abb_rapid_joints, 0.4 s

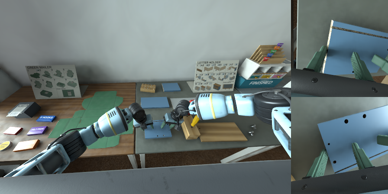R joints 95 37 -121 93 -85 42 50, 444 -165 813, -2 30 -95, -3 95 30, 54. L joints 59 11 -69 81 54 -76 63, 442 -36 813, 2 -31 -95, 4 -95 31, 54. Torso joints 497. Base. Head -3 45. Camera 122 -4 1425, 71 -4 -70, -5 -100 0
T_ROB_R: MoveAbsJ [95.1,37.2,-120.5,93.3,-85.3,41.5,49.6], vmax, fine, tool0;
T_ROB_R: g_MoveTo 54.2;
T_ROB_L: MoveAbsJ [59.3,10.8,-69.0,81.1,54.3,-75.9,62.7], vmax, fine, tool0;
T_ROB_L: g_MoveTo 54.4;
Set_torso [497.4];
Set_base [0.0,0.0,0.0];
Set_head [-3.0,44.6];

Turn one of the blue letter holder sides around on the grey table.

T_ROB_R: MoveAbsJ [92.7,34.4,-116.2,87.1,-77.7,46.5,30.0], vmax, fine, tool0;
T_ROB_R: g_MoveTo 51.7;
T_ROB_L: MoveAbsJ [55.8,11.3,-67.6,87.2,47.3,-75.7,78.3], vmax, fine, tool0;
T_ROB_L: g_MoveTo 51.8;
Set_base [0.0,-0.2,0.0];
